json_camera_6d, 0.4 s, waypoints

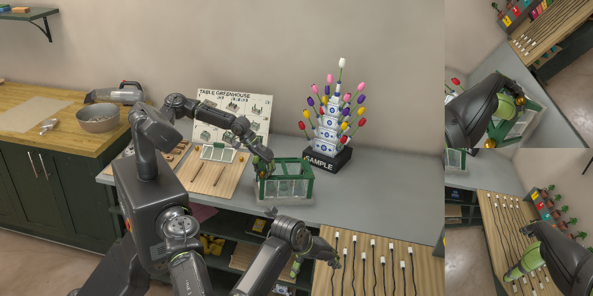R 241 326 1006, 1 85 53, 89 -24 38, 96, tips 15 -12 123, 21 106 124, 4 106 125, -13 107 122, -28 104 102. L 166 106 1528, 1 85 53, -93 -19 32, 18, tips 15 -30 125, 23 -63 126, 6 -63 125, -10 -41 59, -22 -40 54. Base. Camera 1065, -1 -85 -53
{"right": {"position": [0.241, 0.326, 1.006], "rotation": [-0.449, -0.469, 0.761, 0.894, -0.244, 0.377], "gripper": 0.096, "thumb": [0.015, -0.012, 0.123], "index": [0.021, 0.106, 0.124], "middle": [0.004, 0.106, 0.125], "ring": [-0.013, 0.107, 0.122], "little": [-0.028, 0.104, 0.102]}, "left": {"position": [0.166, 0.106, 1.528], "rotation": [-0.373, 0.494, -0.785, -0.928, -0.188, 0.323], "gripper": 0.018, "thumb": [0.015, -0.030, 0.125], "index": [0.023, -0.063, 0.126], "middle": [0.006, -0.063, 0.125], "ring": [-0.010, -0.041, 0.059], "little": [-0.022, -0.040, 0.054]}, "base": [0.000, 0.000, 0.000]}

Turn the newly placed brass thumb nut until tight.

{"right": {"position": [0.241, 0.326, 1.006], "rotation": [-0.449, -0.467, 0.762, 0.893, -0.245, 0.377], "gripper": 0.096, "thumb": [0.015, -0.012, 0.123], "index": [0.021, 0.106, 0.124], "middle": [0.004, 0.106, 0.125], "ring": [-0.013, 0.107, 0.122], "little": [-0.028, 0.104, 0.102]}, "left": {"position": [0.167, 0.105, 1.530], "rotation": [-0.866, 0.273, -0.419, -0.500, -0.455, 0.737], "gripper": 0.003, "thumb": [0.014, -0.035, 0.123], "index": [0.023, -0.061, 0.125], "middle": [0.006, -0.061, 0.124], "ring": [-0.010, -0.041, 0.060], "little": [-0.021, -0.040, 0.054]}, "base": [0.000, 0.000, 0.000]}
